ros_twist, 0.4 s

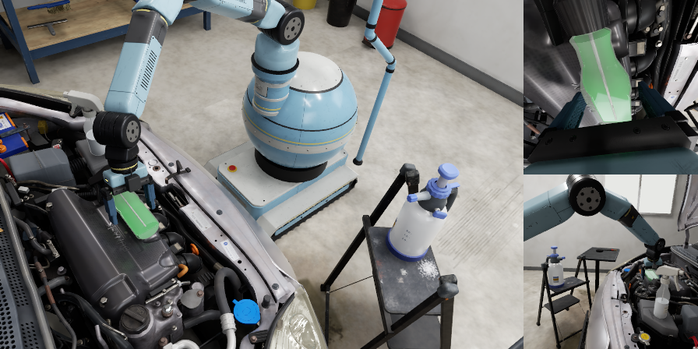R 953 344 841, 13 30 -94, -99 0 -14, 94. Camera 1193 1031 1721, -49 -49 -72, -76 64 9

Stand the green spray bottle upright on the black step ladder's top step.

twist: {linear: {x: 0.000, y: 0.001, z: 0.000}, angular: {x: 0.00, y: 0.01, z: 0.00}}
gripper: {position: 0.044}
